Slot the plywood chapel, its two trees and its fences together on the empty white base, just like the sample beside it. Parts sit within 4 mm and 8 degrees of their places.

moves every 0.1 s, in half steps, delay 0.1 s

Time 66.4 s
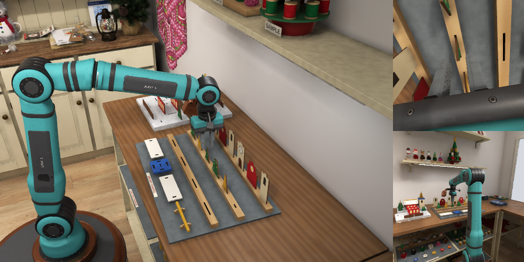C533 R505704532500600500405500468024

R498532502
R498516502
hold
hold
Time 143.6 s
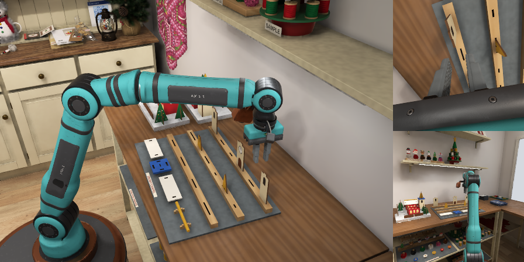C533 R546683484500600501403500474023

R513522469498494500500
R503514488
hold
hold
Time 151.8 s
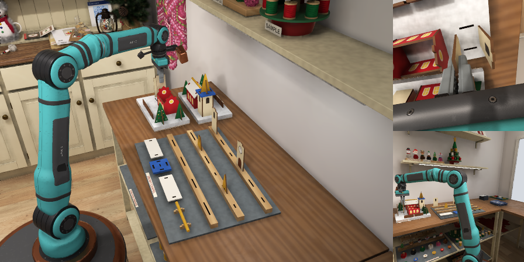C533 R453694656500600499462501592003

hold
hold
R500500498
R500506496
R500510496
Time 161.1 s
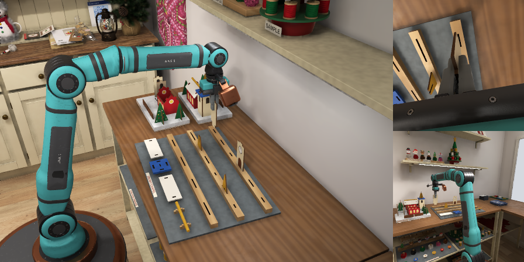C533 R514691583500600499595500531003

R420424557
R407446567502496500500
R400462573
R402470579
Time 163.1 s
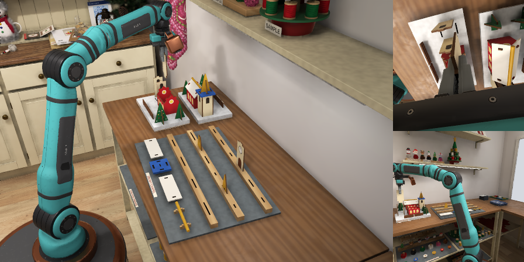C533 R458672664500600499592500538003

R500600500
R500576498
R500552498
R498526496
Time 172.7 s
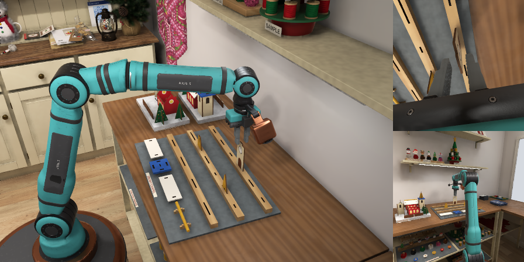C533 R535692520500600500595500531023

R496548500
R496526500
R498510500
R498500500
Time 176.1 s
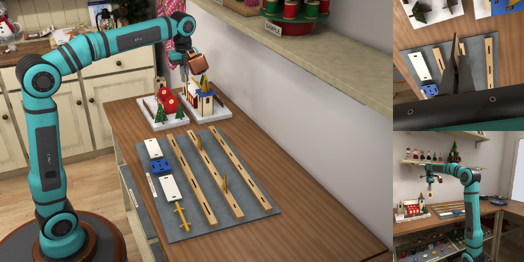C533 R483664599501600500594499535003

R427472605
R427474605
R427476605
R427480607500498500500
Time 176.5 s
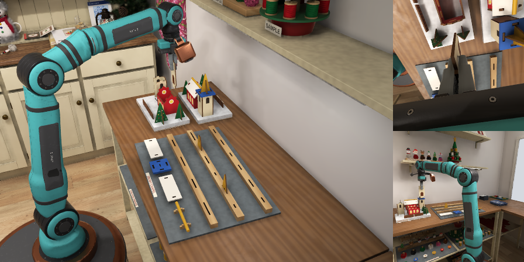C533 R472660616500600500593500536003

R427486607
R427492607
R429508606502498500500
R432526600
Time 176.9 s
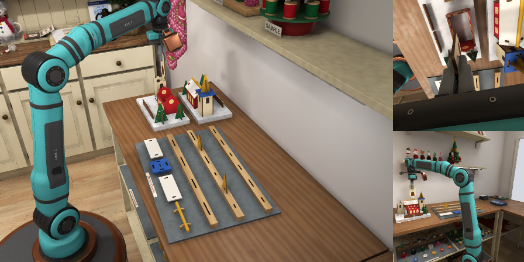C533 R457657638501600499593500537003

R441558587
R451582570
R465606549
R477616532
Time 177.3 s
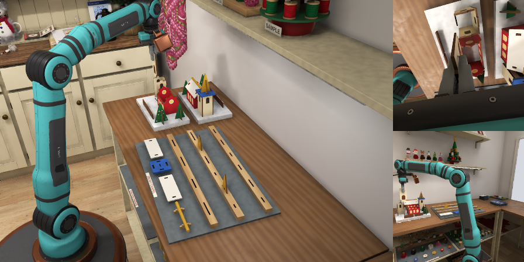C533 R446666654501600500593499538003

R486612517
R493602505
R498578500
R500554498500498500500
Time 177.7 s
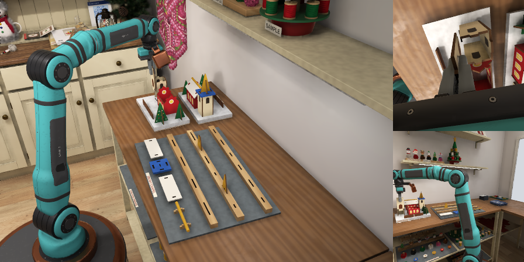C533 R443686659500600500593500538003

R500526498
hold
hold
hold
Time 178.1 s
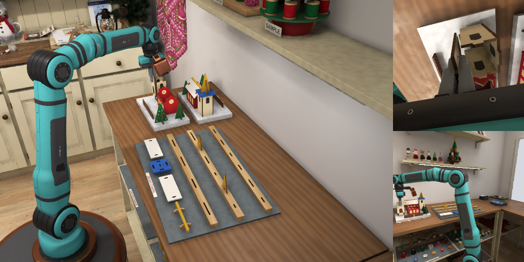C533 R443694659500600500592500538003

hold
hold
R501496494
hold
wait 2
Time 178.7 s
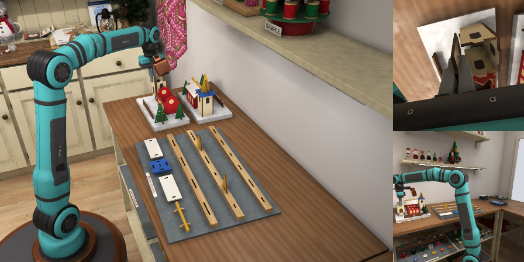C533 R443694659500600500592500539003

hold
R502500498
R504502498502500500500
R506506499
R506506499
R506508499
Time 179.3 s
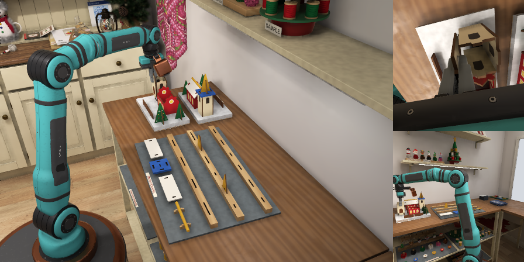C533 R444694659500600500592500539003

R504508498
R502510498
R500510498
R500510498
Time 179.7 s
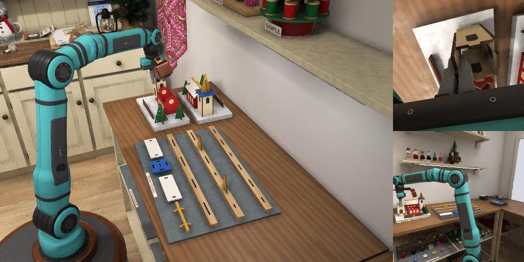C533 R445696659500600500592500539003

R498510498
R498510498
R500510498
R500510496
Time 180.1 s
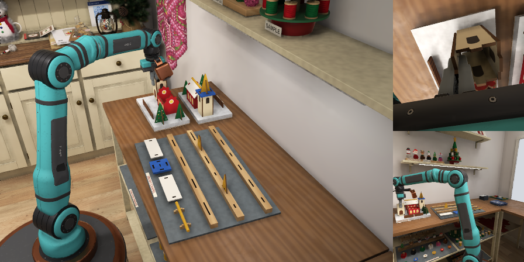C533 R445699659500600500592500538003

R500510496
R500510496
R500510498
R500508498
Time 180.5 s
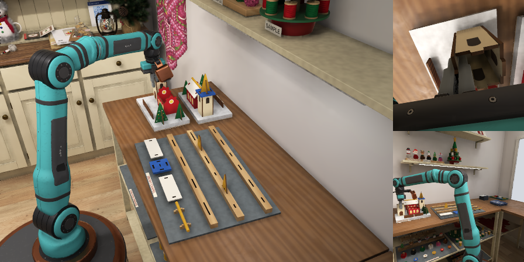C533 R445701659500600501592500539003

hold
hold
R500498498500500500514
hold
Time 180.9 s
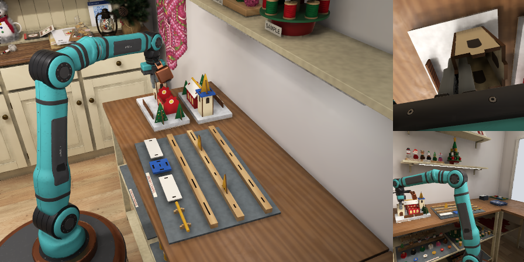C533 R445702659500600501592500538003

R500496498
hold
R498496498502500500500
hold
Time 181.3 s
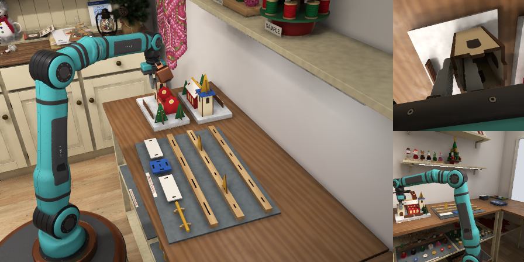C533 R445702659500600500592500538017

hold
hold
hold
R500482496
R500464496
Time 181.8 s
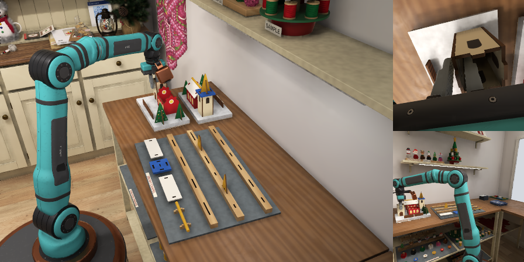C533 R445702659500600501592500538017

R500442496
R501428494500500500506
R502428484
R503438466500500500518
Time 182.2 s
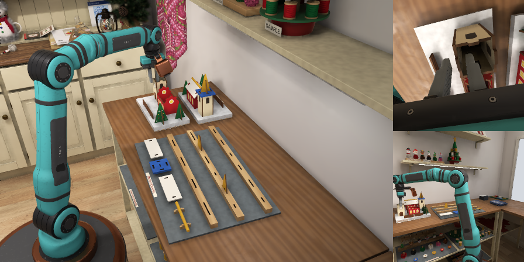C533 R445694659500600501592500538023

R506452434500502500500
R509462404500502500516
R513470383500502500500
R514478373500502500510
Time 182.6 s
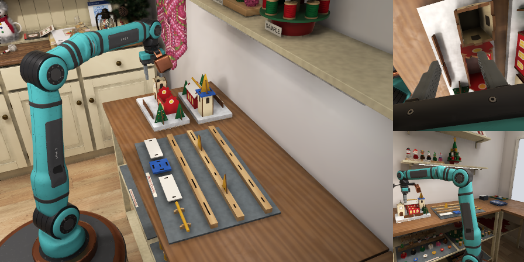C533 R446684647500600501593500538057

R515490369
R513498367498502500506
R513506367
R515512369498502500504
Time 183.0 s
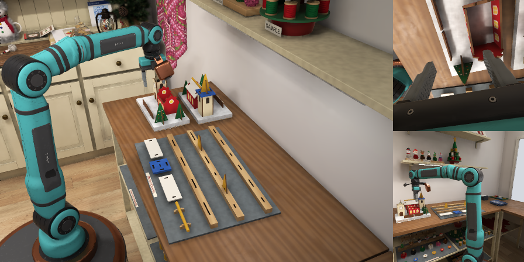C533 R449683624500600501593500537073

R515516369
R515518371498504498503
R515520371
R515524371
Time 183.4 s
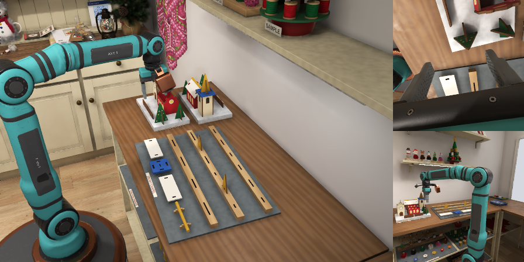C533 R452686601500600501594500535080

R515526371498502500500
R513528371498502500503
R512528373
R514530373498502500500
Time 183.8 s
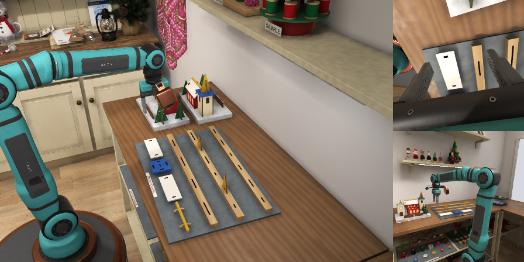C533 R454691578500600501594500534083

R514530373
R514530373498504500500
R514532373
R514534373
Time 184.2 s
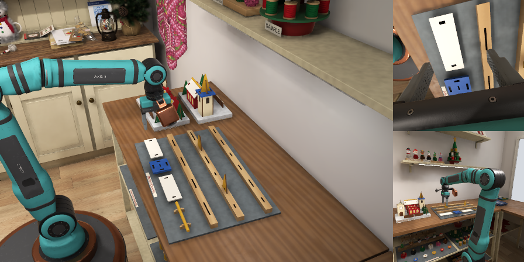C533 R457696559499600501594500533083

R514538375498502498500
R514544379
R510554394
R509558412498502500500
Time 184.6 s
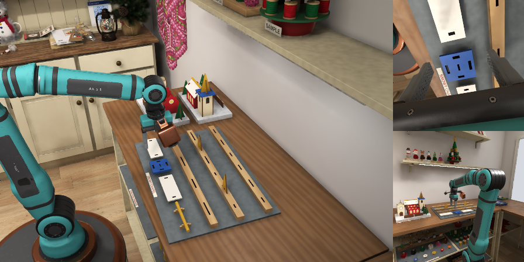C533 R459704534500600501595500532083

R505554444
R505544470
R501526490
hold
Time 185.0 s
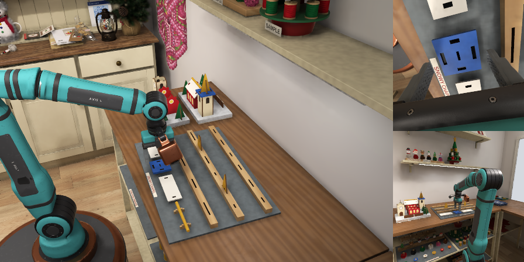C533 R460714525499600501595500531083

R498502500
hold
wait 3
R498498502
hold
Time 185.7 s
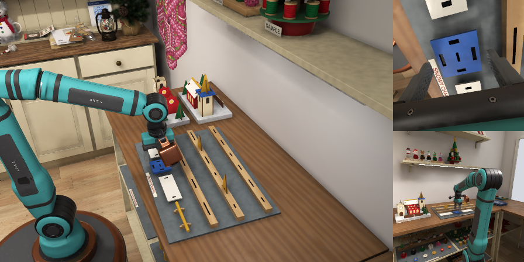C533 R460715525500600500595500531083

hold
hold
R496508500
R496520500
R496530500500500498500
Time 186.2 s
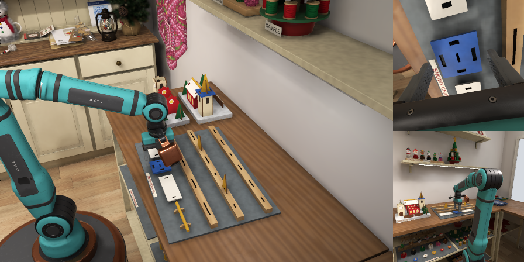C533 R460715525500600500595500531083

R498532500
R498528500
R498520500
R500510500
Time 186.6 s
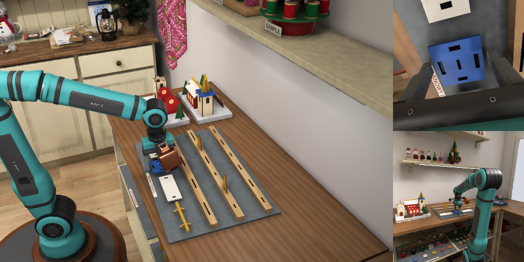C533 R460721525500600500595500531083

hold
hold
hold
R498498498500500500460
R498498498500500500460
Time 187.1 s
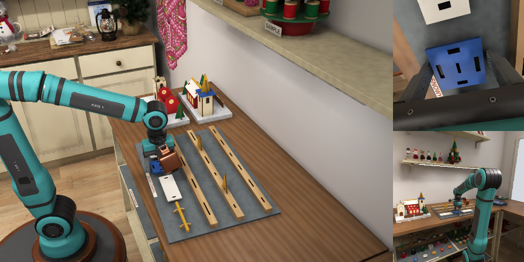C533 R460722525501600500595499531083

R498498500500500500460
R498498500500500500490
R498498500500500500490
R498498500500500500490
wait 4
R498484500
